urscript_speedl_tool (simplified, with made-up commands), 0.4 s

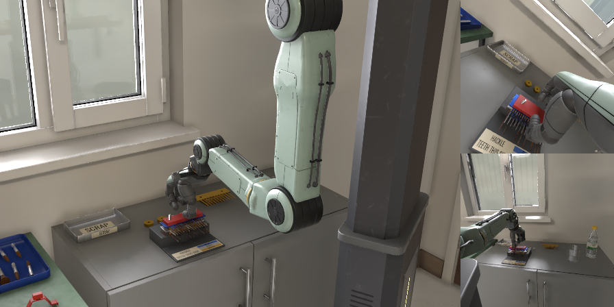R -125 766 1479, 1 100 -1, -57 2 82, 20, tips 22 28 129, 23 84 131, 8 52 89, -13 49 80. Base. Camera 1653, 1 36 93, 100 -2 0

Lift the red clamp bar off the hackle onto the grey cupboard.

speedl(in_tool([0.002, -0.002, 0.025, 0.00, 0.00, 0.00]), a=5)
rq_move(210)
set_thumb([0.000, 0.000, 0.000])
set_index([0.000, 0.000, 0.000])
set_middle([0.000, 0.000, 0.000])
set_ring([0.000, 0.000, 0.000])
set_base([0.000, 0.000, 0.000])
